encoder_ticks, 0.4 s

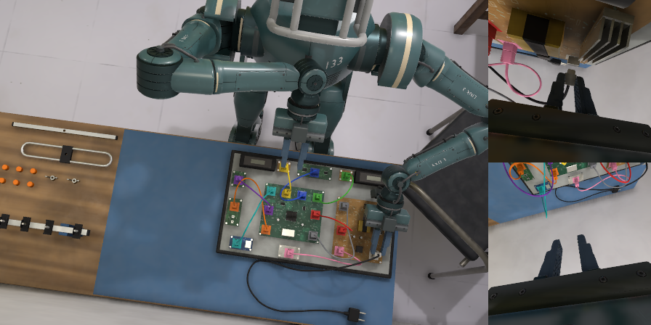R joints 134 15 -90 125 -92 91 110, 358 -2 338, 72 0 -69, 1 100 0, 26. L joints 53 70 -82 124 1 -53 87, 506 283 67, 87 -1 -50, 1 100 0, 17. Torso joints 315. Base. Camera 603 -85 1420, -21 -2 -98, -14 99 1
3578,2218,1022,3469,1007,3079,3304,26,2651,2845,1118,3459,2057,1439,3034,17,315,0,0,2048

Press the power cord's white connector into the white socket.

3578,2218,1022,3468,1006,3079,3304,26,2635,2837,1115,3444,2034,1447,3048,0,315,0,0,2048
